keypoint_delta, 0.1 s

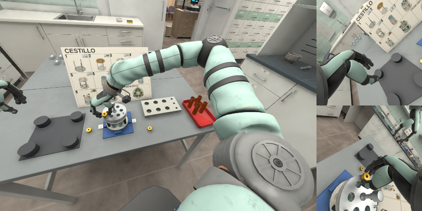R -189 377 297, 0 100 0, -96 0 -29, 22, tips 12 22 104, 20 56 106, 5 57 105. L -417 290 242, 0 100 0, 30 0 -95, 28, tips 13 -19 105, 20 -59 106, 5 -60 106. Base. Camera 493, 7 72 70, 100 -10 0

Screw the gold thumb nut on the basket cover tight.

R500500501481501493518501504t501505500i500495500m501496501 L500500501500501499500501499t500500500i500500500m500500500 B500500500
